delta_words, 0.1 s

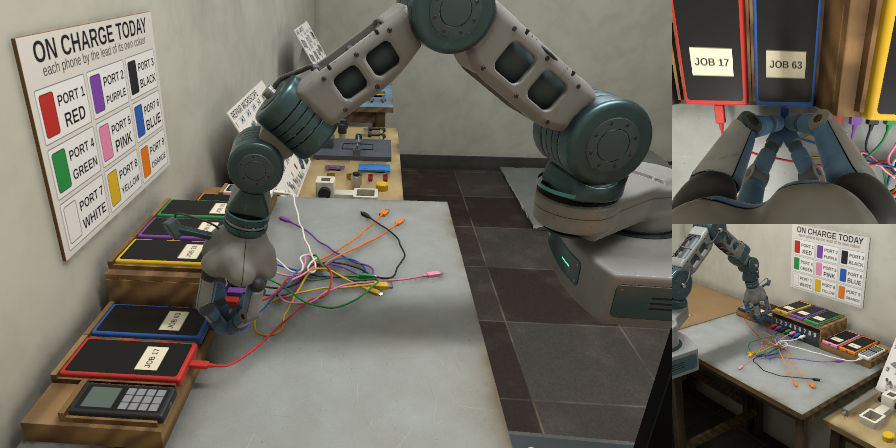R -158 478 686, -22 97 5, 73 13 68, 0, tips 0 -12 159, 14 0 158, 0 7 159, -9 0 159. Base. Camera 530, 0 42 91, 100 0 0

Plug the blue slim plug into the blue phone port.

R left 8 up 3 away 1 cw 1 tipright 4 close 1t500527482i463500472m500463469r539500469 B500500500
